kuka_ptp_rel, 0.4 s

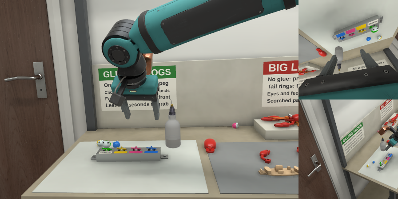R joints -47 -10 116 -33 68 86, 490 301 938, 47 -23 -85, 46 89 1, 72. Camera -199 451 1122, 95 -24 -20, -25 -97 -5

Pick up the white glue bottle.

PTP_REL {A1 16.54, A2 1.49, A3 -6.92, A4 21.23, A5 8.81, A6 -9.53}
